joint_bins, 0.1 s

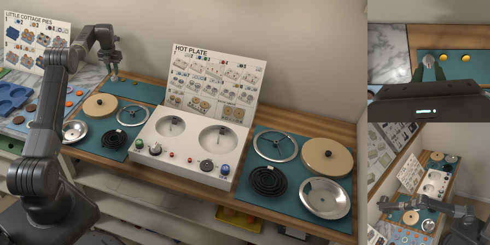R joints -35 74 21 0 85 12, 720 380 59, 0 0 -100, 39 -92 0, 27. Torso joints 480. Base. Camera -101 -733 1019, 55 44 -71, 62 -79 -1

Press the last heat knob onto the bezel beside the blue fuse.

128 130 130 128 125 127 63 128 128 128 128
